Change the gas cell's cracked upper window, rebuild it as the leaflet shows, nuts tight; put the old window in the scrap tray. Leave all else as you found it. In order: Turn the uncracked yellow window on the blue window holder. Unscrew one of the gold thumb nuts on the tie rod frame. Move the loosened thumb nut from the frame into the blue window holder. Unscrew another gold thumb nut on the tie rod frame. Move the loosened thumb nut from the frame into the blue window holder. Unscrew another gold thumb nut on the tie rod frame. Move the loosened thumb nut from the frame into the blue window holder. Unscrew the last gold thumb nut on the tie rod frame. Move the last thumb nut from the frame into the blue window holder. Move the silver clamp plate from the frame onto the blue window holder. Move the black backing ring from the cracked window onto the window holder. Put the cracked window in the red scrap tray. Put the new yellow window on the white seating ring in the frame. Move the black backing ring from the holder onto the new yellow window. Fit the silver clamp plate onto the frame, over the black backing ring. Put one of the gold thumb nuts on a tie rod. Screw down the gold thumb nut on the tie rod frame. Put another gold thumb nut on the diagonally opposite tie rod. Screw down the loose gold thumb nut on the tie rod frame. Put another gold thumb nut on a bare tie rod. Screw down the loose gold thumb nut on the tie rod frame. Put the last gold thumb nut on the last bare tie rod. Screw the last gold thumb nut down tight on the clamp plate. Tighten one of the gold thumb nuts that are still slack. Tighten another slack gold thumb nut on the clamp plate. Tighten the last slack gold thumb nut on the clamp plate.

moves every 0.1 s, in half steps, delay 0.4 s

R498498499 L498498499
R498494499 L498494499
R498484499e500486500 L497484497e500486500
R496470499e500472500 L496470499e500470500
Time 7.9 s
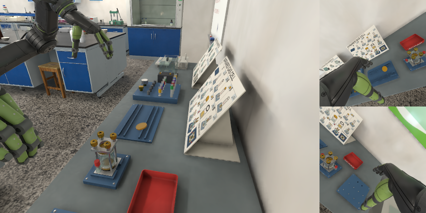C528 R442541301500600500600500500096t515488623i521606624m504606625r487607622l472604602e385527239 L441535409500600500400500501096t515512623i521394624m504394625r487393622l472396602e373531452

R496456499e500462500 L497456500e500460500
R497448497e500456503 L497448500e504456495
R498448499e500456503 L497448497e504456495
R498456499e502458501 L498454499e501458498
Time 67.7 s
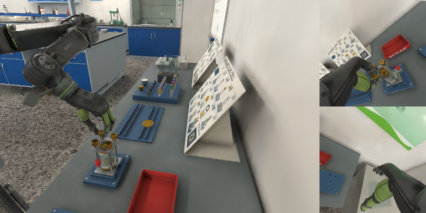C528 R428508259500600500591500458096t515488623i521606624m504606625r487607622l472604602e351493226 L458580361505599512403508477010t514465624i524439625m507440625r490457556l478458551e434517424

L503498503504388501500e503464420
L503498505502390501500t505483494m499508496e502484443
L502496504502414501500
L500494503502450501500
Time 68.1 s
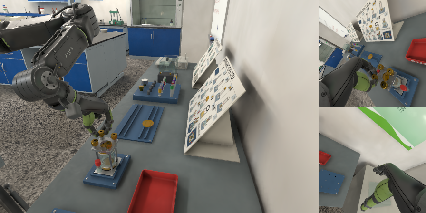C528 R428508259500600500591500458096t515488623i521606624m504606625r487607622l472604602e351493226 L457580361494599513452508413010t514465624i524440625m507440625r490457556l478458551e439506402

L497494503499476502500m500506497e501502493
L497490503
Le498490493
hold
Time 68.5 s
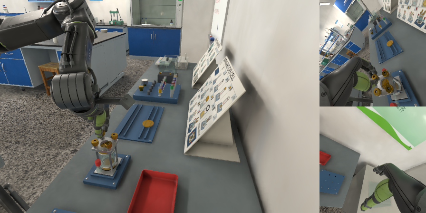C528 R428508258500600500591500458096t515488623i521606624m504606625r487607622l472604602e351493226 L458580360488599508511509401010t515465624i524439625m506441624r490457556l478458551e439505394

hold
hold
L499486504500502500500
L499476507500506500500
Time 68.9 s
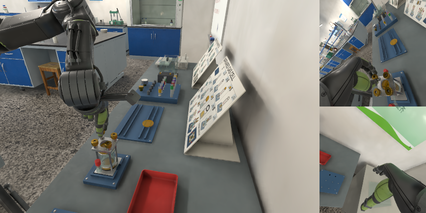C528 R428508259500600500591500458096t515488623i521606624m504606625r487607622l472604602e350493226 L458579360487599507515509401010t516465624i524439625m506441624r490457556l478458551e439503394

L506468524500522500500
L513466546500544500500t501483494i498509497m500505498
L525472575500570500500
L533484597500592500500e467478614
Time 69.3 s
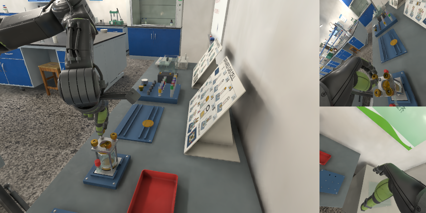C528 R428508259500600500591500458096t515488623i521606624m504606625r487607622l472604602e351493226 L458576361487599507513509401010t516465624i524439625m506441624r490457556l478458551e438502395

L536494608500604500500e449492644
L535500609500606500500e429520668
L527506594500594500500e419546658
L521510576501578498500e416566634
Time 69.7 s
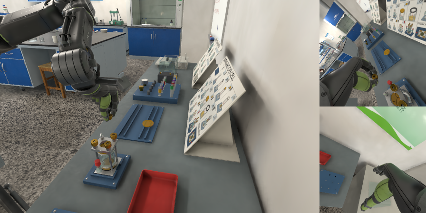C528 R428508259500600500591500458096t515488623i521606624m504606625r487607622l472604602e350493226 L463571376492599512464508407010t516465624i524439625m506441624r490457556l478458551e433497413

L520512565500570497500
L517518563498570499500
Re502498501 L516526564500572500500e390630582
L516534567500574500500e396600556
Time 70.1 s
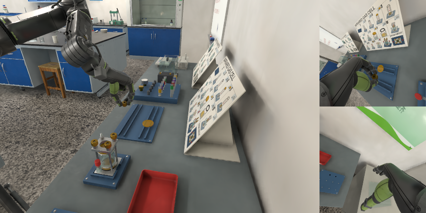C528 R428508259500600500591500458096t515488623i521606624m504606625r487607622l472604602e351493226 L470573397501599514412507452010t516465624i524439625m506441624r490457556l478458551e416506446

L515534568498570499500e410558536
L511530554500560497500e438520523
L509530542500552497500e465496512
L509534539498550499500e483486507
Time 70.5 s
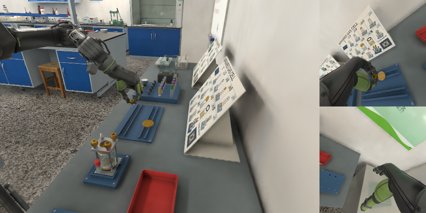C528 R428508259500600500591500458096t515488623i521606624m504606625r487607622l472604602e351493226 L474579411507599511400506505010t516465624i524439625m506441624r490457556l478458551e394530463

L509532539498548499500e495488503
L507536541500550500500
L507540538500550500500
L507544532498550499500
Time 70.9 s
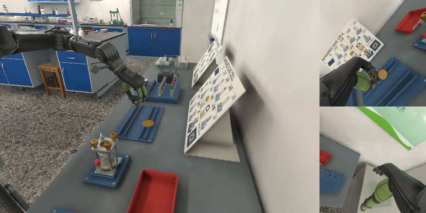C528 R428508259500600500591500458096t515488623i521606624m504606625r487607622l472604602e351493226 L477586421511599506411507545010t516465624i524439625m506441624r490457556l478458551e384531466

L505542528498546499500
L503540518500538497500t501484495i498510497m500505499
L501530508500526497500
L497514503
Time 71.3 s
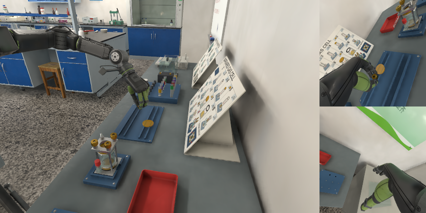C528 R428508259500600500591500458096t515488623i521606624m504606625r487607622l472604602e351494226 L478596430512599501434508574010t516465624i524439625m506441624r490457556l478458551e388530465

L497500500500504500500
L496496499
hold
hold
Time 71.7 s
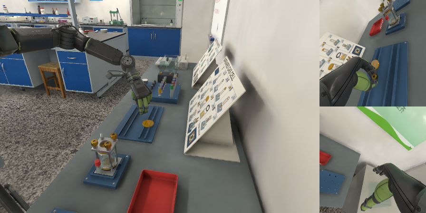C528 R428508259500600500591500458096t515488623i521606624m504606625r487607622l472604602e350494226 L480603432513599498449509586010t515464624i524439625m506440625r490457556l478458551e395528462

Lm500507497
hold
L497496497
hold
hold
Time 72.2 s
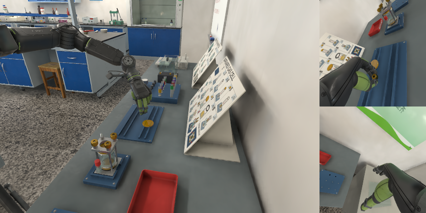C528 R428508259500600500591500458096t515488623i521606624m504606625r487607622l472604602e351494226 L479603432513599497450509586010t515464624i524439625m506440626r490457556l478458551e395528462

hold
L497512497
L495526496t501488496i498507498m499505498
L495524496t500496499i499502499m500502499
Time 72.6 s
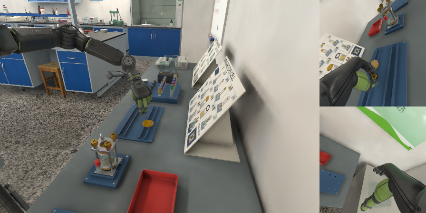C528 R428508259500600500591500458096t515488623i521606624m504606625r487607622l472604602e351494226 L479603432513599498450509586010t515464624i524439625m506440625r490457556l478458551e395528462

L498516499t500501500i500499500m500499500
Lt500503500i500497500m501497500
Lt500505500i500495500m500495500
L496496499t500509500i500492500m500492500r500500503l501502502
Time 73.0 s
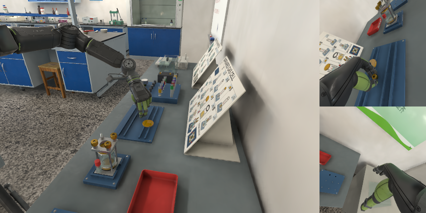C528 R428508259500600500591500458096t515488623i521606624m504606625r487607622l472604602e351494226 L479607432513599498450509586011t515465625i524438626m506440625r490457556l478458551e397527461

Lt500507500i500495500m500495500r500501504l500501503
Lt500503500i499500500r500502507l501502506
L497494497m500501500r500501504l500501503
L497476497r500499503l501502503
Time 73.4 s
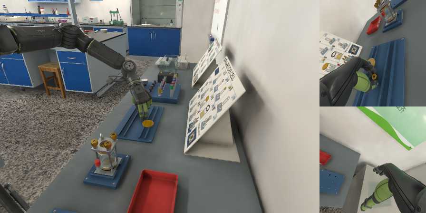C528 R428508259500600500591500458096t515488623i521606624m504606625r487607622l472604602e351494226 L479608432513599498450509586022t515470625i524433625m506435625r490457557l478458551e398527461

L495452493500504500500i500501500r500500502l500501503
L493426478500520500500
L487410460500536500500r500500502
L484402439500558500500r500500502l500500501
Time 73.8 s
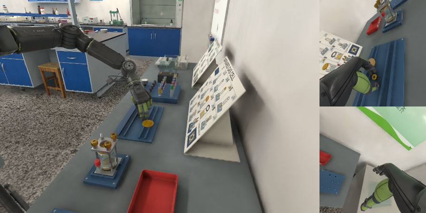C528 R428508259500600500591500458096t515488623i521606624m504606625r487607622l472604602e351494226 L479607432513599498450509586026t514474625i523433625m506433625r490459563l479461556e397527462

L480402422500580500500r500501501
L479412408500598500500r500501501
L478422397499612502500
L477440385499616502500
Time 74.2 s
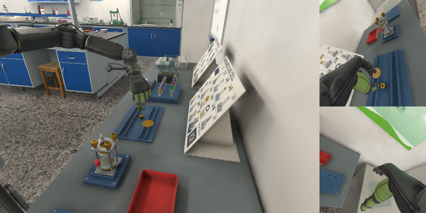C528 R428508259500600500591500458096t515488623i521606624m504606625r487607622l472604602e350494226 L477589423512599494475509596026t514474625i523433625m506433625r490459565l478461559e397527462

L480458377499616502500
L479476371499616502500
L478490370499616502500
L478500370500614500500e573492339
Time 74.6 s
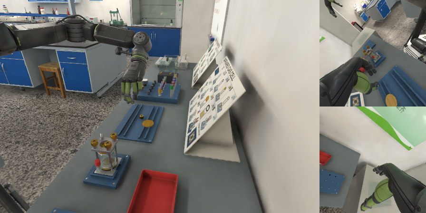C528 R428508259500600500591500458096t515488623i521606624m504606625r487607622l472604602e351494226 L474573402505599487551509586026t514474625i523433625m506433625r490460566l478461559e417517448

L478502370500608500500e553496334
L478508378500592500500e533504346
L479514392500574500500e514496359
L485524426500550500500e502502396
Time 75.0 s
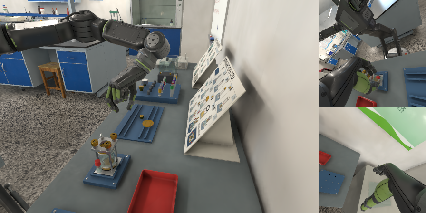C528 R428508259500600500591500458096t515488623i521606624m504606625r487607622l472604602e350493226 L470570374493599487598509515026t514474625i523433625m506433625r490460566l478461559e436514417

L491528458498530499500e500512436
L496520486498514499500
L498506499
L497500503500500500500
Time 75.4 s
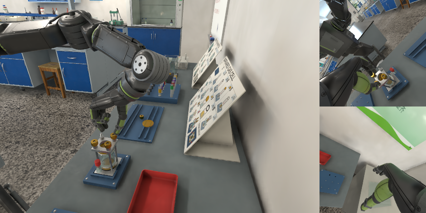C528 R428508258500600500591500458096t515488623i521606624m504606625r487607622l472604602e350493226 L467573351486599493591510460026t514474625i523433625m506433625r490460566l478461559e441513389

hold
hold
L497506503
L496516505t501494500i500505500m500505500
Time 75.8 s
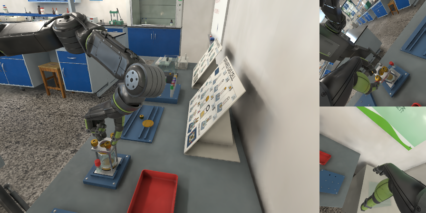C528 R428508259500600500591500458096t515488623i521606624m504606625r487607622l472604602e350493226 L466576349486599494588509454026t514474625i523433625m506433625r490460566l478461559e441515385

L496518505
L497514503t500494500i500506500m500505500
L497508503t500494500i500506500m500505500
Lt500497500i500506500m500505500
